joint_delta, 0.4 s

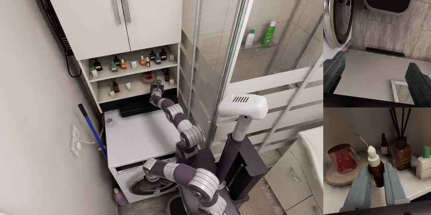R joints 76 -10 83 50 -121 38 -46, 88 -769 1063, -30 -94 -17, -95 30 0, 23. L joints -48 14 -6 120 0 53 48, 281 -56 999, 0 0 -100, 0 100 0, 94. Torso joints 630. Camera 293 330 2062, -13 -64 -76, -97 24 -4

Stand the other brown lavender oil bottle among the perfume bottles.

R452457350690528504481483 L500492515493500500500500
